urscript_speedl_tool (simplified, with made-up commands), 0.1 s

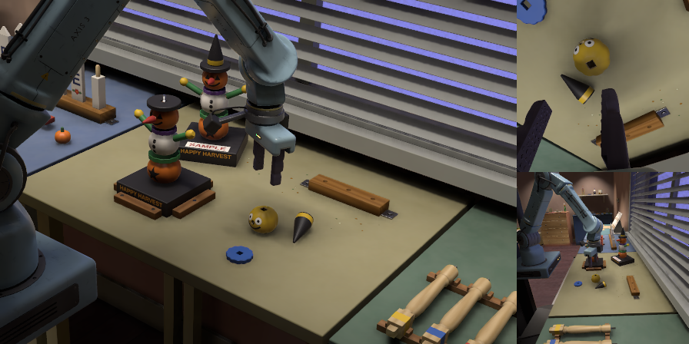R 38 690 1351, -1 100 1, -48 -1 88, 50. Camera 817, 2 46 89, 100 -5 0

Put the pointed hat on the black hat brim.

speedl(in_tool([-0.024, -0.108, 0.117, -0.14, -0.54, -1.22]), a=5)
rq_move(78)
